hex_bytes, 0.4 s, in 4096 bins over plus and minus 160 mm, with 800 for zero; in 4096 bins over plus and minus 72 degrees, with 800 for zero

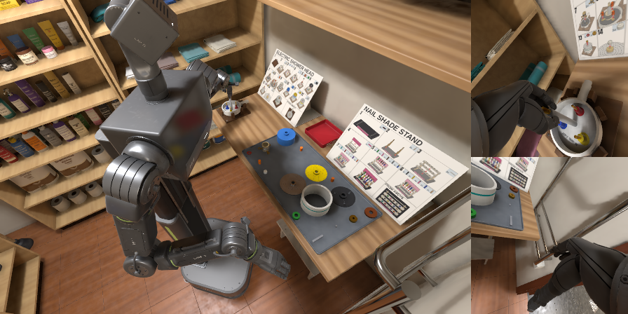R 26 786 222, 0 100 0, 96 0 -27, 81, tips 13 -10 103, 18 89 104, 3 90 105, -11 90 102, -24 88 86. L -124 798 1179, 0 100 -1, -6 -1 -100, 11, tips 13 -28 103, 20 -50 105, 4 -52 105, -8 -34 50, -18 -33 46. Base. Camera 925, -8 75 65, 99 11 0

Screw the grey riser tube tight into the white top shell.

80480A8038008008000008008008008008008008008008008008008008008008008018097FD7FE801771ED88027BD7F27FE81F7F880C8247F58008008267FE80081F800800800
